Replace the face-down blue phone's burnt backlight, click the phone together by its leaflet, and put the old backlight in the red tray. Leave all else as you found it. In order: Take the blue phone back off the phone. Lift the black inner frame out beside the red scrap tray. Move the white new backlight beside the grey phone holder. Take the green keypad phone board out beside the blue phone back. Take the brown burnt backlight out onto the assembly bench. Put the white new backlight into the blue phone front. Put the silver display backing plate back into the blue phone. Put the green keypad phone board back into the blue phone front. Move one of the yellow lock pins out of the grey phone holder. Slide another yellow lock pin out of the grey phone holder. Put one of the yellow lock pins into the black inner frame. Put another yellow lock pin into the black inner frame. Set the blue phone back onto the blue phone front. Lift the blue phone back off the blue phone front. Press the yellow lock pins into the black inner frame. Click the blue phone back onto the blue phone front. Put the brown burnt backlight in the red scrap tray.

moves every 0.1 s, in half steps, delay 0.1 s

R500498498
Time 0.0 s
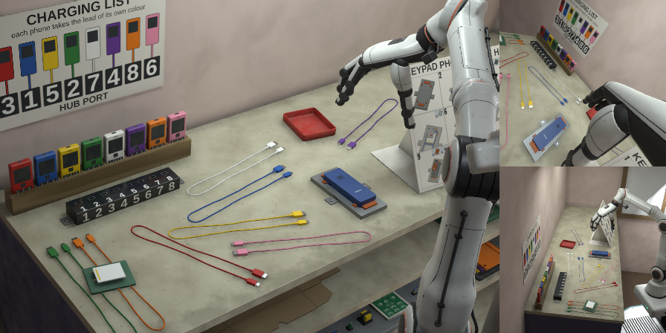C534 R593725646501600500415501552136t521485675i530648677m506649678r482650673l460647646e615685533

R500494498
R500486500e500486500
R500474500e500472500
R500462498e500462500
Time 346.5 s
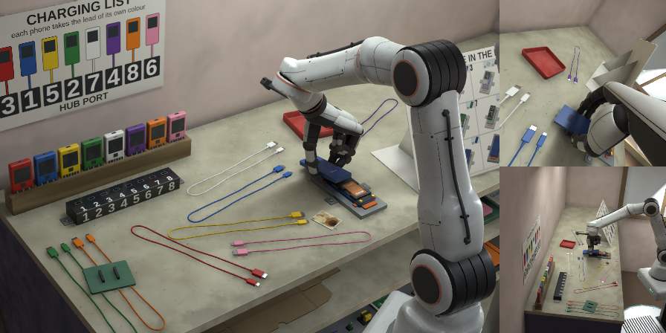C534 R571770655504600492578502562045t521535677i534602678m509602676r486561579l469559572e593656558

hold
hold
hold
hold
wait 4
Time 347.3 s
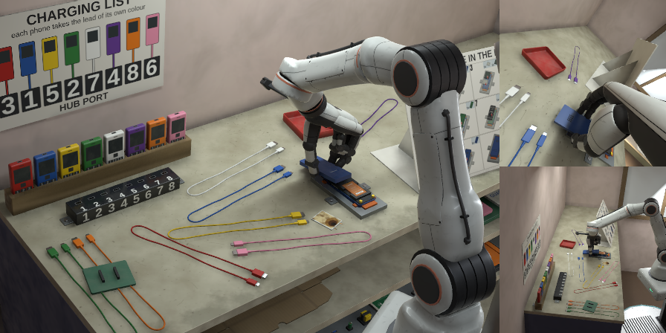C534 R571770655504600492578502562045t521535677i534602678m509602676r486561579l469559572e593656558

hold
hold
hold
hold
hold
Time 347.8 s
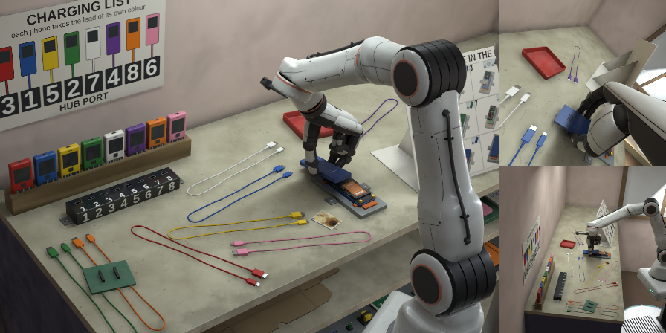C534 R571770655504600492578502562045t521535677i534602678m509602676r486561579l469559572e593656558

hold
hold
hold
hold
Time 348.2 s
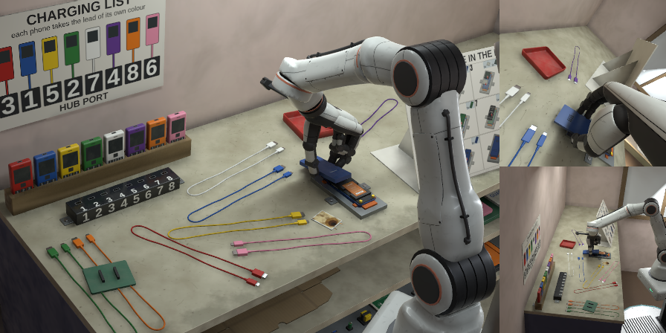C534 R571770655504600492578502562045t521535677i534602678m509602676r486561579l469559572e593656558

hold
hold
hold
hold
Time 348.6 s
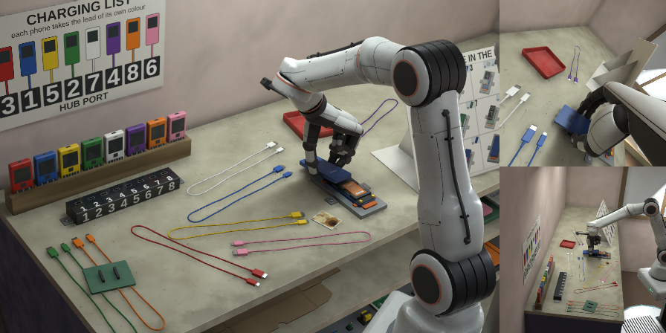C534 R571770655504600492578502562045t521535677i534602678m509602676r486561579l469559572e593656558

hold
hold
hold
hold
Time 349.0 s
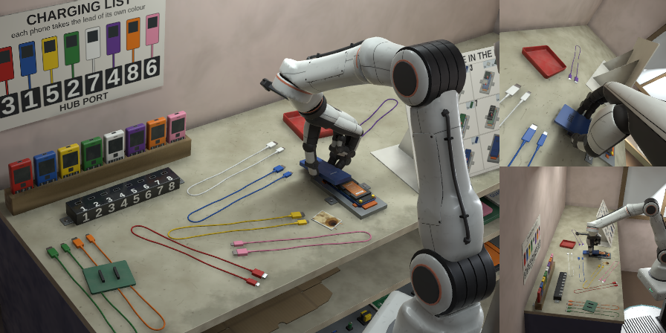C534 R571771655504600491578503562046t521535677i534602678m509602676r486561580l469559572e593656558

hold
hold
hold
hold
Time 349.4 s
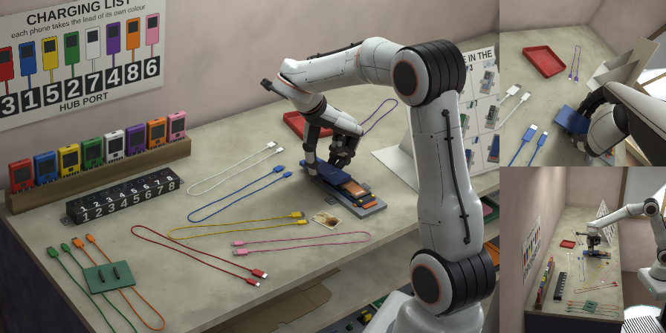C534 R571771655503600491578503562046t521535677i534602678m509602676r486561580l469559572e593656558

hold
hold
hold
hold
hold
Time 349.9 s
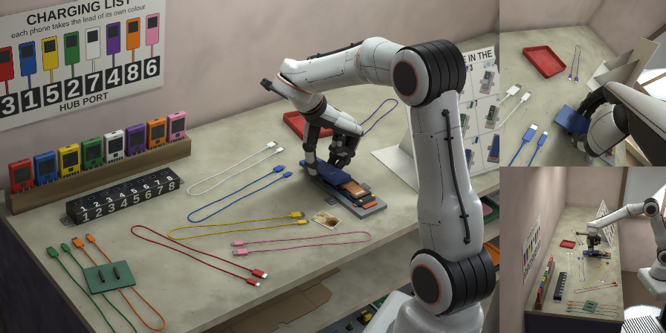C534 R571771655503600491578503562046t521535677i534602678m509602676r486561580l468559572e593656558

hold
hold
hold
hold
